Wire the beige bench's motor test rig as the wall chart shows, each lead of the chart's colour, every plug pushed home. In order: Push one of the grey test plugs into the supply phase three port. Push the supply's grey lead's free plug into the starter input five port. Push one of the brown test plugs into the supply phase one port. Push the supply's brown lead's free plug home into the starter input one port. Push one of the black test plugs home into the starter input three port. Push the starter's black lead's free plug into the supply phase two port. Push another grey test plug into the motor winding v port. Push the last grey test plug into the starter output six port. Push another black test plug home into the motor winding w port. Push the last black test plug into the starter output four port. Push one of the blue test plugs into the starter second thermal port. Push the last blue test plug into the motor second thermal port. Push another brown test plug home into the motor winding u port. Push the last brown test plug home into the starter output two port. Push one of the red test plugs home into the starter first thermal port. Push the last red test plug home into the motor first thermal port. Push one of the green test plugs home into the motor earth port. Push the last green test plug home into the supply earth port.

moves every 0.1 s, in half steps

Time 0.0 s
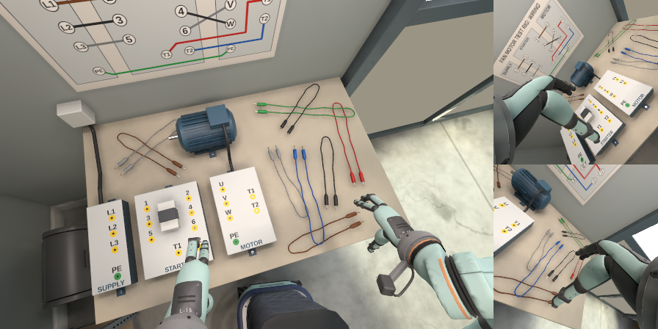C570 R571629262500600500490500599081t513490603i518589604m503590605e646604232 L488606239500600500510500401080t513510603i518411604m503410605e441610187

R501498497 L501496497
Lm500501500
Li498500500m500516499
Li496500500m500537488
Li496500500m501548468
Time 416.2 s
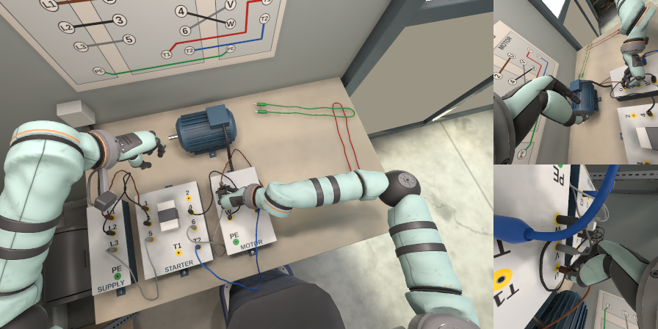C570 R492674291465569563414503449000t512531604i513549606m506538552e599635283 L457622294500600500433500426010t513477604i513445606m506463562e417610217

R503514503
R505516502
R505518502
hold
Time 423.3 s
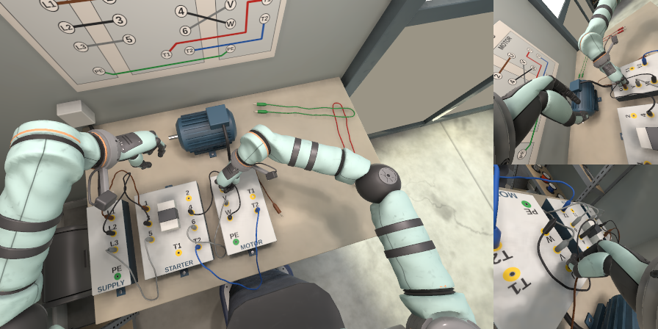C570 R495677294499600499414499448000t529555586i517535553m505533553e582627284 L457622294500600500433500426010t513477604i513445606m506463562e417611217

R502526495501500497500
R502532495
R505534496t500500499m499501502
hold
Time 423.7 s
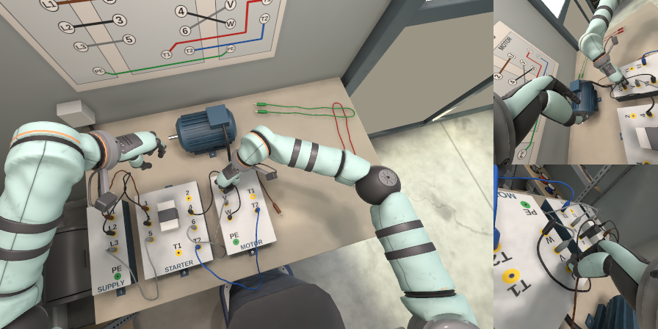C570 R495677294498600498414498449000t529555586i517535552m505534553e581628283 L457622294500600500433500426010t513477604i513445606m506463562e417611218

Ri500501502
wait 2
Rm500500501
hold
Ri500502503
hold
R504534498
R503534501
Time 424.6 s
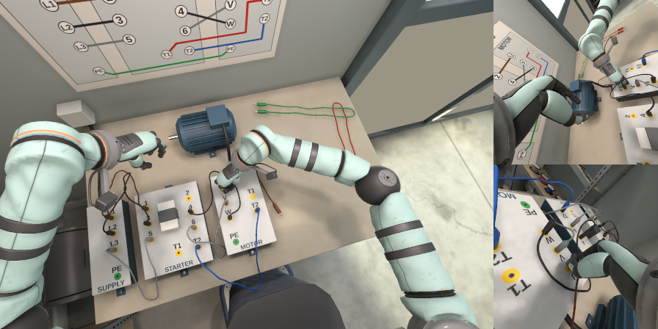C570 R495677294498600498414497449000t529554585i517535552m505534555e581628283 L457622294500600500433500426010t513477604i513445606m506463562e417611218

R501534502i501502503
Ri501502503
Rm499499500
Rm499499499
Ri500501503
hold
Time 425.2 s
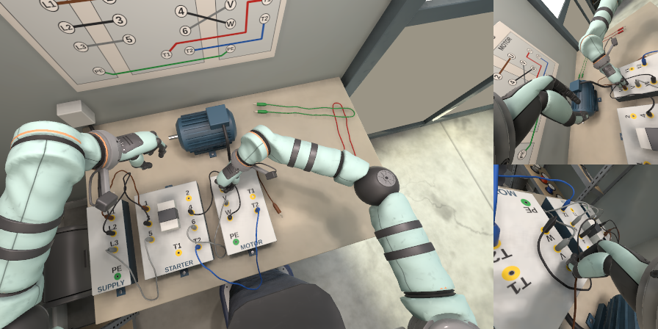C570 R495678295498600498414498449000t529554585i517535553m504533554e581629283 L457622294500600500433500426010t513477604i513445606m506463562e417611218

Ri500501504
hold
Rm500501500
R501516497
R501500497i500502503m501501500
R499476498
R500450496
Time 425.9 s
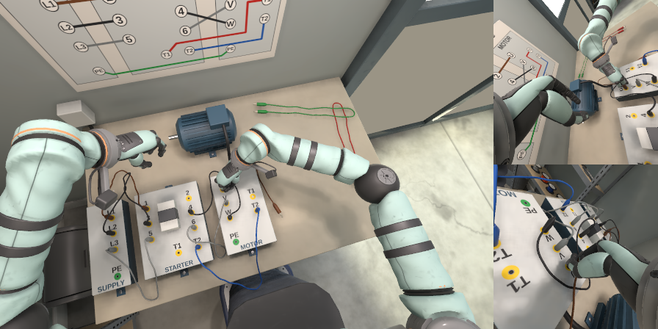C570 R495676295500600499414499448000t529554585i517536555m505534554e581627284 L457622295500600500433500426010t513477604i513445606m506463562e417611218

R501430493
R502426495i500499498
R503444497
R504472498
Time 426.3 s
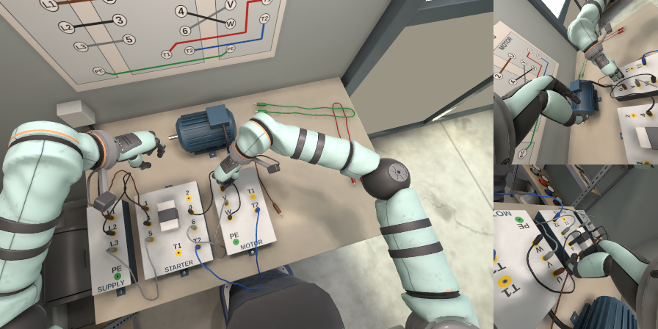C570 R494662294501600500414501448000t529554585i517536555m505534554e581619284 L457621294500600500433500426010t513477604i513445606m506463562e417610217

hold
hold
Ri500500499
hold
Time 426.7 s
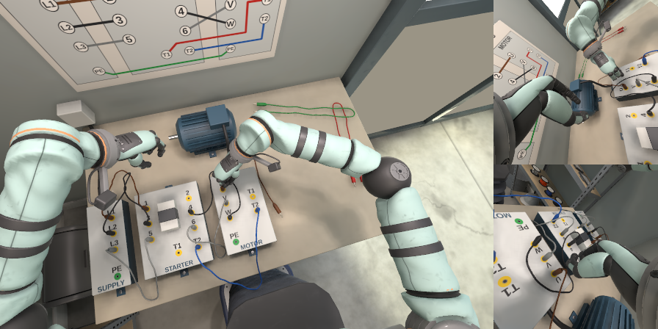C570 R494662295501600500414501448000t529554585i517536554m505534554e581618284 L457622294500600500433500426010t513477604i513445606m506463562e417610217

hold
hold
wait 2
Ri500499500
Rt499496505i500495510m500500501
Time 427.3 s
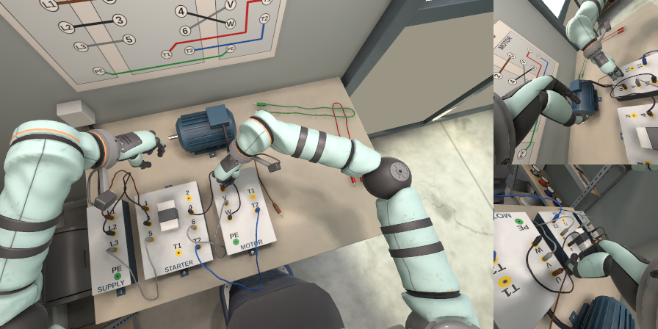C570 R494662295501600500414500448000t529554585i517536554m505534554e581618284 L457622294500600500433500426010t513477604i513445606m506463562e417611217

Rt497480515i500500534m500500503
Rt494457520i499525550m500501506
Rt489447514i498553542m500501506
Rt487453504i497555520
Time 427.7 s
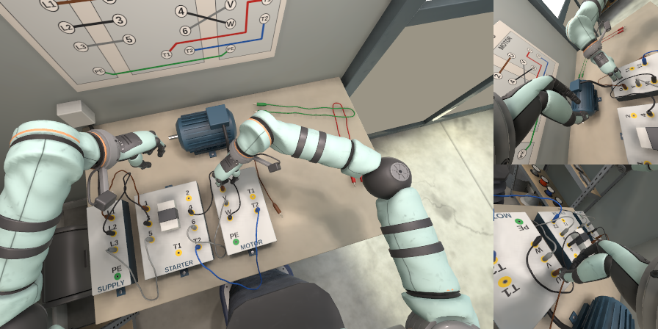C570 R494662295501600500414500448011t525520605i517553603m505535559e581618284 L457622294500600500433500426010t513477604i513445606m506463562e417611217

Rt488470498i496535501m500502504
Ri497514497
hold
hold
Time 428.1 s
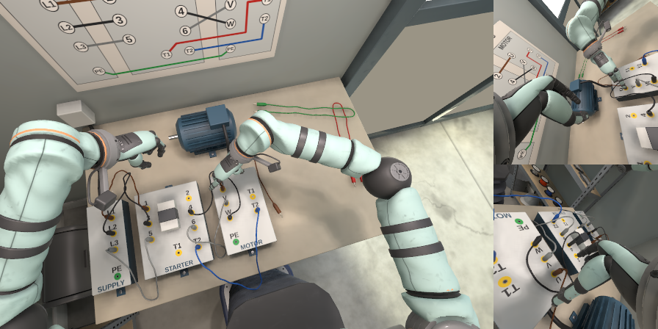C570 R494662295501600500414500448060t513490603i513589604m505537562e581618284 L457622294500600500433500426010t513477604i513445606m506463562e417611217

Ri500501500
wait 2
R519504494t500506501i500497501 L494508485
R539510489501500502500t500512501i500492501 L484522472
R553514482507500506500t500515501i500489501 L476532462
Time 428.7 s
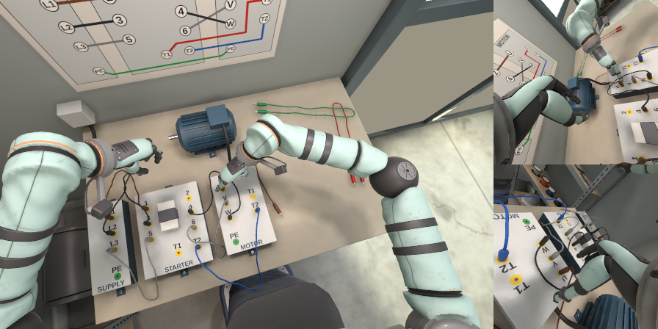C570 R499664293499600501414500448050t513498605i513583605m505537562e586619285 L454626290500600500433500426010t513477604i513445606m506463562e415612214

R565516480516500508500t500512500i500488500 L468542453
R574520476526498515500t500511500i500487500 L461554441
R580524474534498521500t500513500i500487500 L453562433
R584526472540498523500t500514500i500487500 L450566430
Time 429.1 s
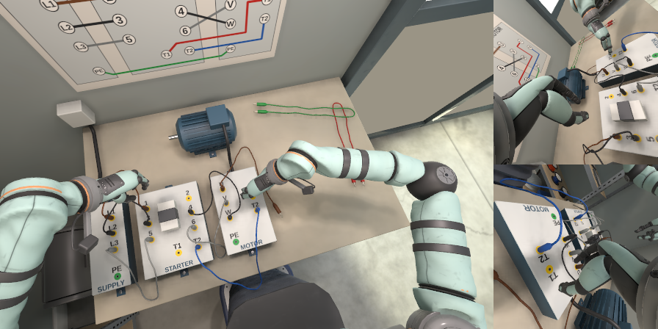C570 R515669289486596524414501448028t513512605i513568605m505537562e609622284 L444639277500600501433501426010t513477604i513445606m506463562e408617198

R586530471541498526500t500512500i500488500 L450566430
R581536471538498525500t500508500i500489500 L455560436
R570542471535498522500t500501499i500496499 L464550448
R551546472529498518500t501516495i502483495m500500498 L479528470
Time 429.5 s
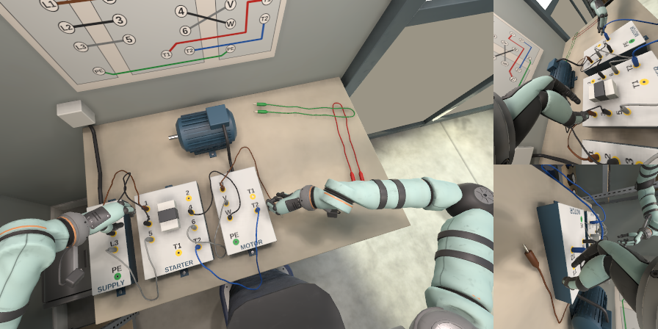C570 R531677284469581549415500447013t513521604i513557605m505537562e633627274 L435651265500600501433501426010t513477604i513445606m506463562e405617179

R535548475521498513500t500502500i500498500m500499500
R521546478511498506500t501513497i501488497m500500499
R512538482t500495502i499506503m500500501 L502498499
R506520489t501507498i501494498m500501500
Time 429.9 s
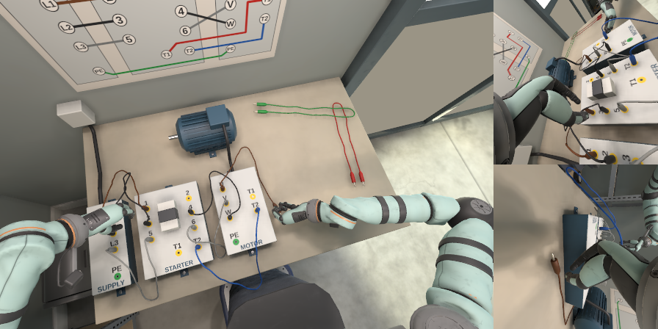C570 R535686280465576555416500446002t513529603i513550604m505536562e640636267 L434652265500600500433500426010t513477604i513445606m506463562e405617178

Rt499493502i499507502m500500501
R501498497
hold
hold
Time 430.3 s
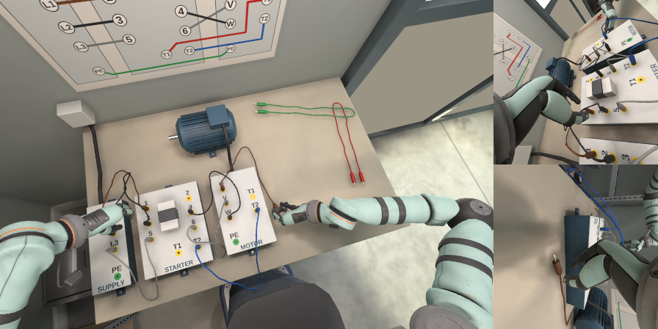C570 R535687280465576555416500446009t513524604i513555605m505536563e640637267 L434652264500600500433500426010t513477604i513445606m506463562e405617178

R500510500500502500500
R498520501
R500520500
R500518500499502498500e493508503
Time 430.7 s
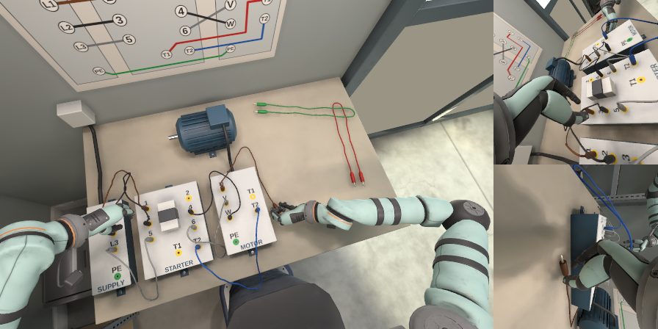C570 R535691280466576555415500447010t513523605i513555605m505536563e640640266 L434652264500600500433500426010t513477604i513445606m506463562e405617178

R500516500
R500510500500500500500
R502504499
R502500499
hold
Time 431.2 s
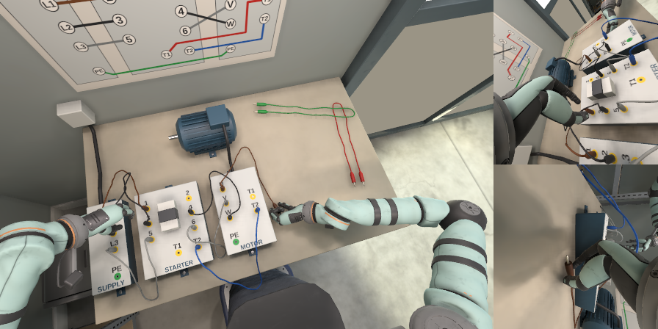C570 R535693281466577555415500447010t512524605i513555605m505536563e639641267 L434652264500600500433500426010t513477604i513445606m506463562e405617178

Rt501504500i500498500
Rt501506500i501496500
hold
Rt501506500i501495500
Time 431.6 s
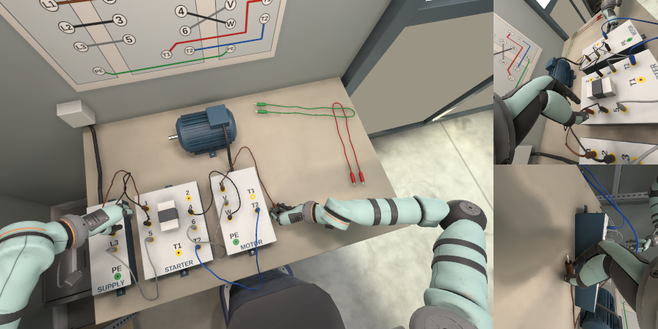C570 R535693281466577555415500447005t512528605i513554606m505536563e639641267 L434652264500600500433500426010t513477604i513445606m506463562e405617178

Rt500505500i500494500
Rt500505500
Rt500502499i500497499
Rt501512495i502487495m500500499
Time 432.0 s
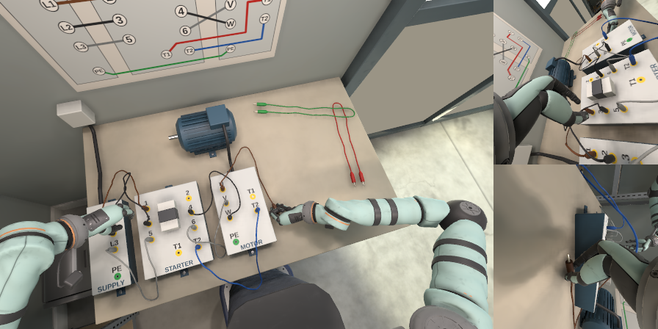C570 R535693281466577555415500447002t512530605i513553606m505536563e639641267 L434652264500600500433500426010t513477604i513445606m506463562e405617178

Rt503522490i504477489m500500497
Rt504528486i506470485
Rm500500497
Rm500500497
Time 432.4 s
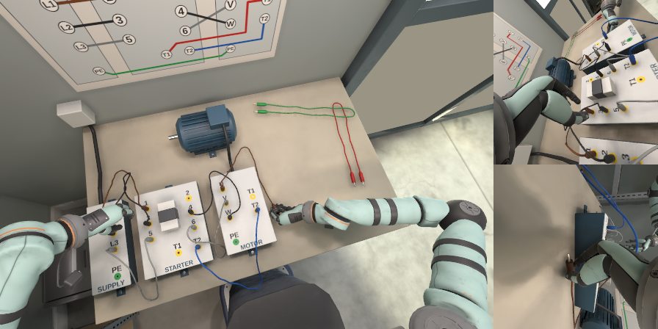C570 R534693281466577555415500447000t512532604i513551605m505537559e639641267 L434652264500600500433500426010t513477604i513445606m506463562e405617178

Ri505472485
Rm500500497
hold
hold
Rm500500498
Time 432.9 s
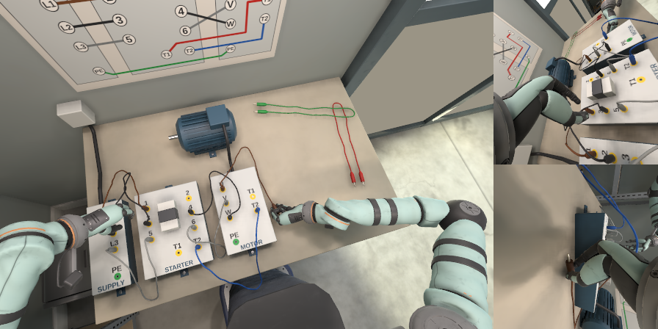C570 R534693281466577555415500447000t512533604i513551605m505537555e639641267 L434652264500600500433500426010t513477604i513445606m506463562e405617178

hold
hold
R504488500m500501498
R503472501
R501456502499500498500t504523489i504474488
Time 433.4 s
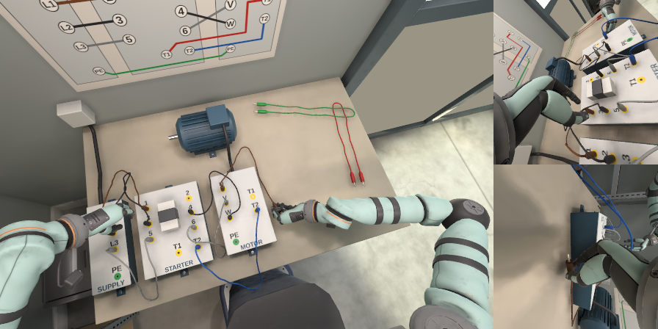C570 R535689281466577554415500448000t512532604i514551605m505538553e639639267 L434652265500600500433500426010t513477604i513445606m506463562e405617178

R503444501t504516493i503482492m500500499
R501430502497500497500t503511496i502486495e499442513
R500416506495500498500e497430514
R501404508492500497500t503512496e497428510
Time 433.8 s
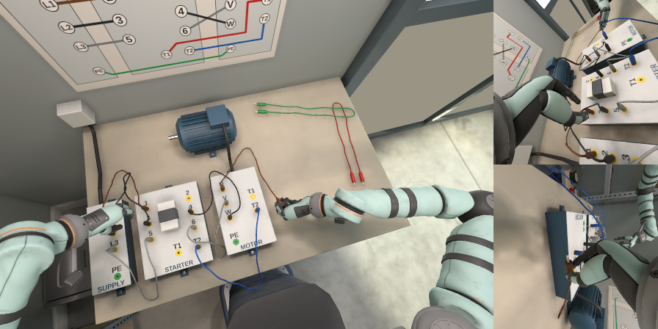C570 R535673282468579552415500448000t513531604i515551605m505538553e639627269 L434652264500600500433500426010t513477604i513445606m506463562e405617178

R502394510492500497500t503514495i500485494e498426505
R502388516494500496500t503518493i501483493
R504396524491498495500t504521491i503480491
R507424543491498495500t503523490i504478490
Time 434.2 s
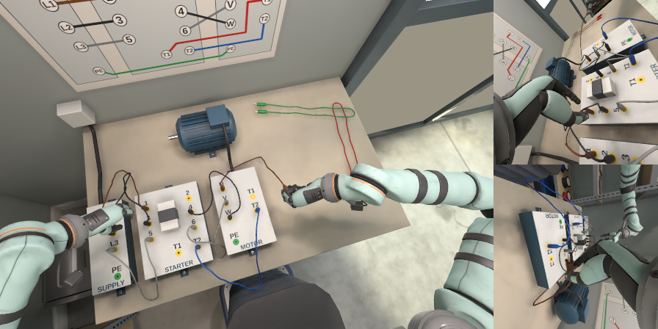C570 R535651287471583547415501447000t514531604i513550605m505538553e639612270 L434652264500600500433500426010t513477604i513445606m506463562e405617178

R506462558491500495500t504525488i505475488
R506524552491500495500t504528486i506473486
R506580536491500495500i505473486
R505604524494500496500
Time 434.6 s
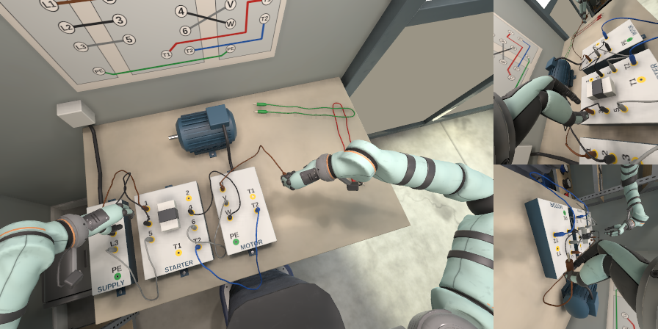C570 R536660298474588541415500447000t514532604i513550605m505538553e636615272 L434652265500600500433500426010t513477604i513445606m506463562e405617178

R505606513494500496500
R508604503494500496500
R511600495494502496500
R517582482497502497500
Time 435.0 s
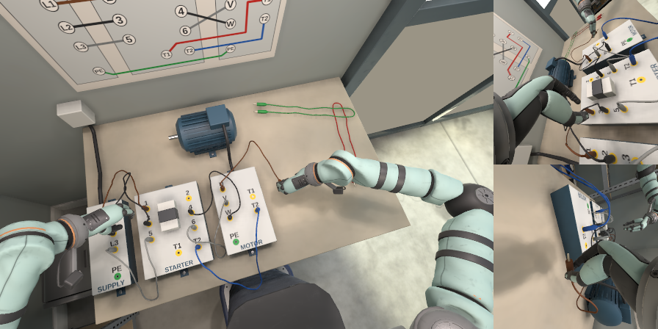C570 R538683298477590537415500447000t514532604i513550605m505538553e634627273 L434652264500600500433500426010t513477604i513445606m506463562e405617177

R522562469499500498500e511520491
R525538462499500498500t503525488i505476488
R525522462t501517493i503483493
R521514468t501518492i503482492
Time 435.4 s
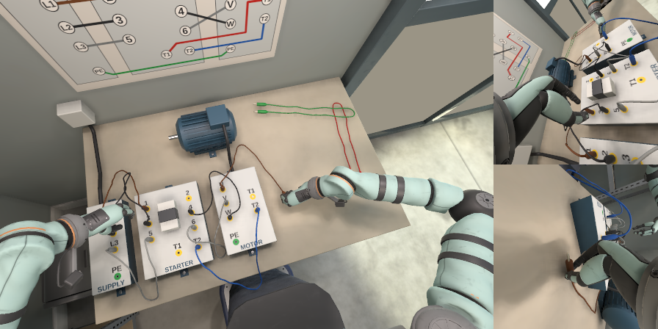C570 R543692290478591536415501447000t513531604i513550605m505538553e638630270 L434652264500600500433500426010t513477604i513445606m506463562e405617178

R517510473t501513495i502487495
R507504491
R496502506
Rt502516494i503484494
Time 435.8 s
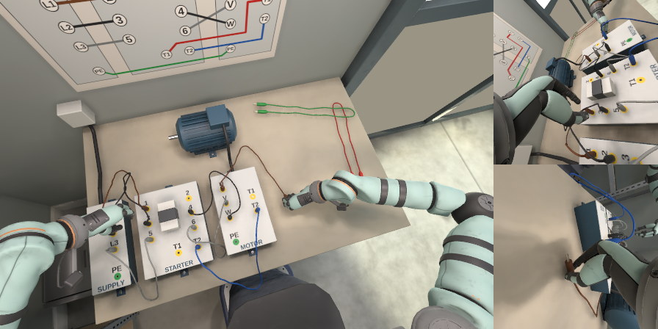C570 R544693289478590536415501447000t513531604i513550605m505538553e639630269 L434652264500600500433500426010t513477604i513445606m506463562e405617178

Rt502519492i503482492
Rt503522491i504479491
Rt503524489i504477489
Rt504527487i505475488
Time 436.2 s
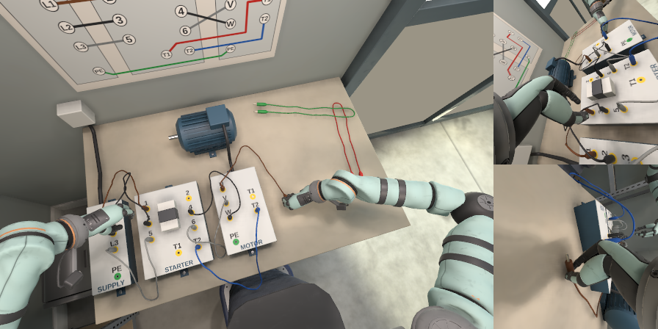C570 R544693289478590536415501447000t513531604i514550605m505538553e639630269 L434652264500600500433500426010t513477604i513445606m506463562e405617178

Rt504528486i505473486
hold
R501502502
R502498499
hold
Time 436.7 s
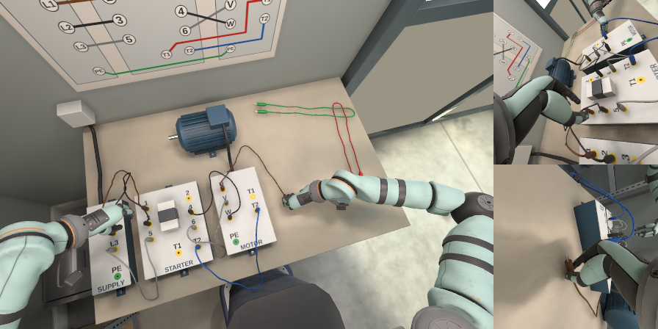C570 R544693289478591536415501447000t513532604i514550605m505538553e639630269 L434652264500600500433500426010t513477604i513445606m506463562e405617178

hold
hold
R501498497
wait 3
Rt504526487i504475487
Rt502513495i502487495
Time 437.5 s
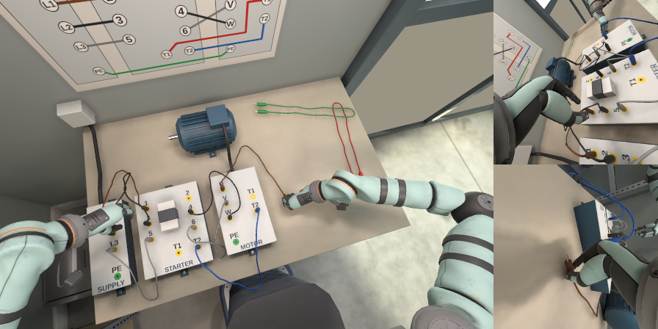C570 R544693289478591536415501447000t513532604i514550605m505538553e639630269 L434652264500600500433500426010t513477604i513445606m506463562e405617178

Rt500499500i500500501
Ri500501500
Rt500499500i500502500
Rt500499499i500503499
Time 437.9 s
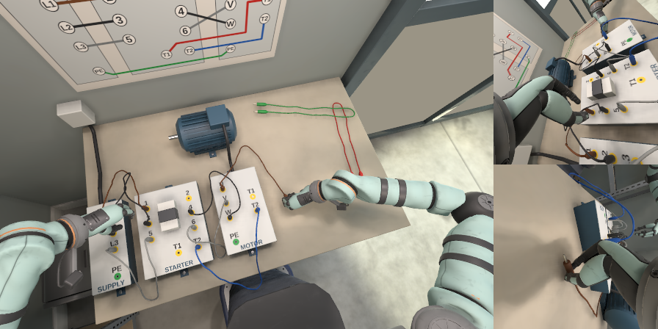C570 R544693289478591536415501447003t512529605i514551605m505538553e639630269 L434652264500600500433500426010t513477604i513445606m506463562e405617178

Rt500498500i500504500
Rt500497500i500505500
hold
R501498502491500495500i500504500
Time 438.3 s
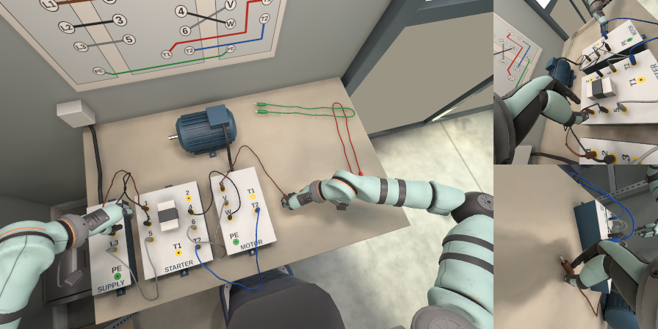C570 R544693289478591536415501447007t512526604i514555605m505538553e639630269 L434652264500600500433500426010t513477604i513445606m506463562e405617178

R498498505479500487500
R496496506473500483500
R498496505471500482500i500502501
R497498503471500482500t501498500i499501501m500499510
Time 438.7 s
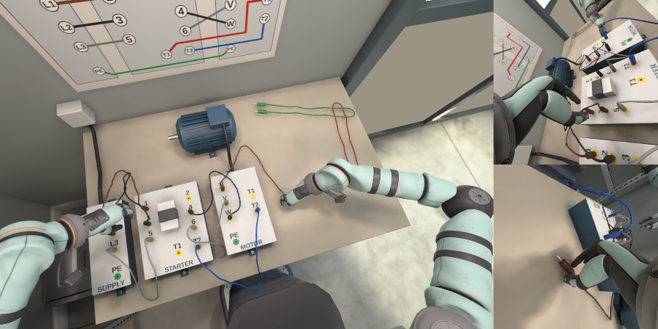C570 R544693290489598518415501447009t512526604i514557605m505538553e633630273 L434652265500600500433500426010t513477604i513445606m506463562e405617178

R497498503471500482500t501505498i500496499m500499509
R499498503471500482500t501511496i500490497m500500505
R499498503471500482500t500498500i499499500m500500502
R499498503471500482500m500500502
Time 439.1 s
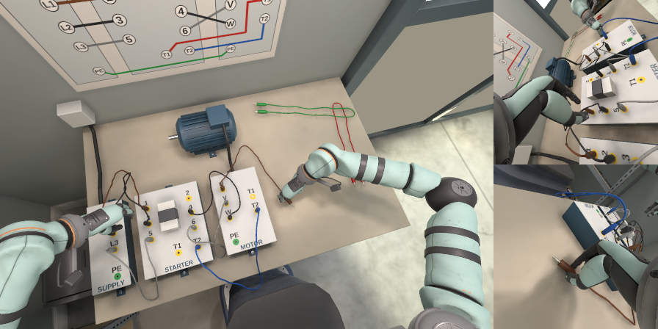C570 R543693290503600495416500446002t513530603i513553604m505537560e624630278 L434652264500600500433500426010t513477604i513445606m506463562e405617178

R499498503471500482500t500500501i500499500m500500502
R499498503470500480500t501510497i502490497m500500498
R497498503470500480500t500498501i500501501m500500501
R497500503471500482500
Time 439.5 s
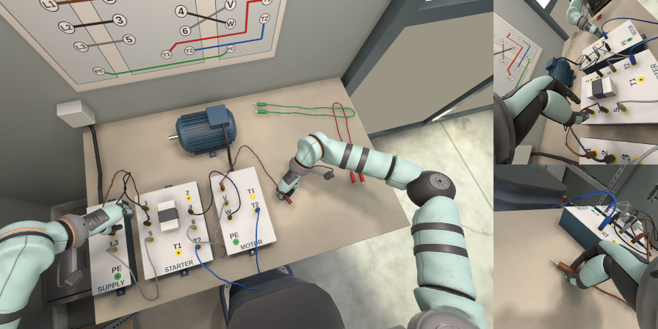C570 R543693290518594472416500446002t513529603i514552604m505536560e613630282 L434652264500600500433500426010t513477604i513445606m506463562e405617177

R499500503471500482500t499493501
R501500502471500482500
R501502502471500482500t499496501
R501502502473500481500
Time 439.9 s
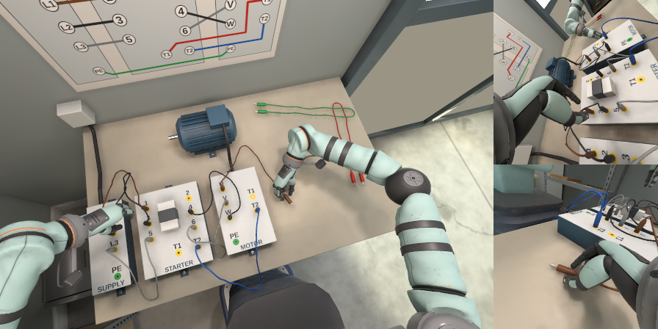C570 R543693291530582451416499446010t513523604i513555606m505536563e601633283 L434652264500600500433500426010t513477604i513445606m506463562e405617177

R501502502473500481500
R500502500479500487500t500499500
hold
hold
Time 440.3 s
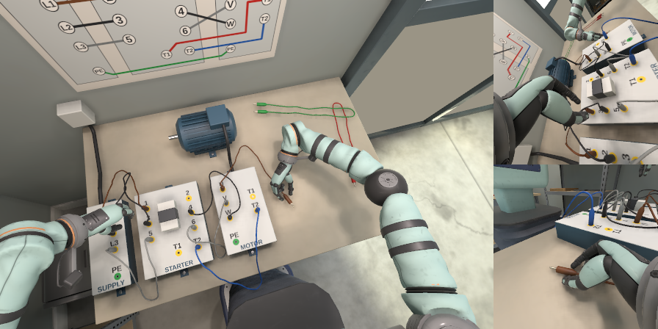C570 R543693291538571440415500447011t513522605i513555606m505536563e591635283 L434652265500600500433500426010t513477604i513445606m506463562e405617177

L504496498
R503498497500500500500t499501499
Ri500499499
hold
Rt499501500
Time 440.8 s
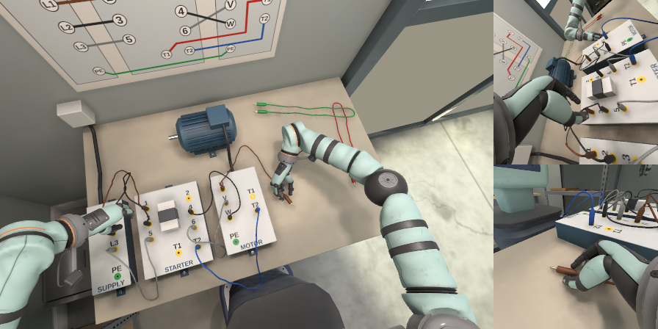C570 R543693291538570440415500447010t513523604i513554605m505536563e591635283 L434652265500600500433500426010t513477604i513445606m506463562e405617178

hold
hold
R502498495500490500500
R503500490500482500500t500502500i500499500
R503500490500486500500t500504500i500497500
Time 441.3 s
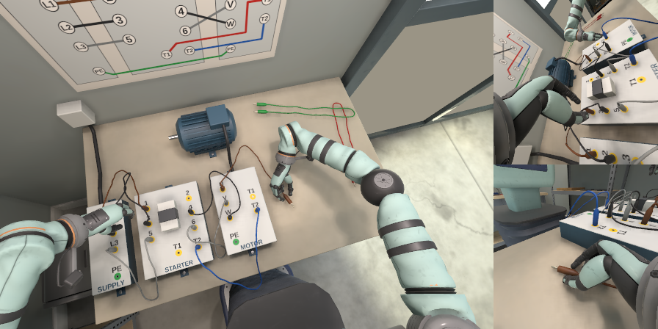C570 R543693290543570443420500440009t513524604i513554605m505536563e588635283 L434652265500600500433500426010t513477604i513445606m506463562e405617178

hold
R503500497t499504500i500497500
Rt499504500i500497500
Rt499504500i500497500
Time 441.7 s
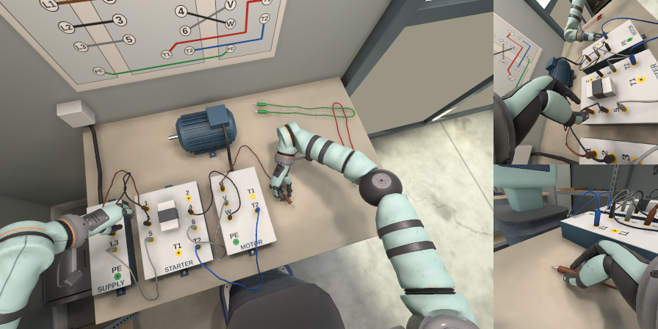C570 R543693290543570444421500439004t514527605i513551605m505536563e587635283 L434652265500600500433500426010t513477604i513445606m506463562e405617178

Rt499505500i500496500
Rt499500500i500497500
Rt499510497i501490497m500500499
Rt501521491i504481491m500500497
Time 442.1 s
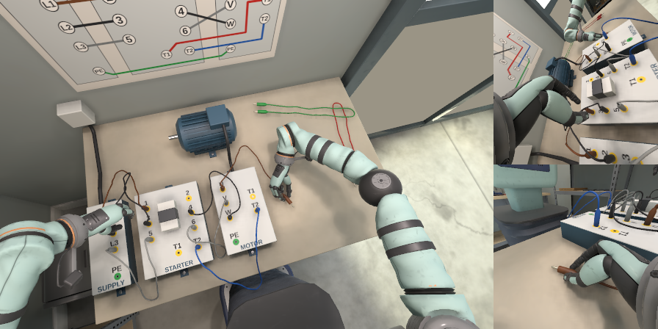C570 R543693290543570444421500439002t514529605i513549605m505536562e587635283 L434652264500600500433500426010t513477604i513445606m506463562e405617178

Rt502529485i505474485
Rt502528486i505475486m500500497
Rt502528486i505474486m500500497
Rt502527487
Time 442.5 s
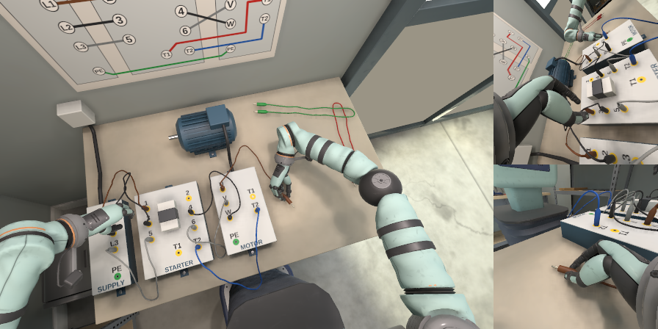C570 R543693290543570444421500439000t514531604i514549605m506536558e587635283 L434652265500600500433500426010t513477604i513445606m506463562e405617178

Rm500500497
hold
hold
Rm500500497
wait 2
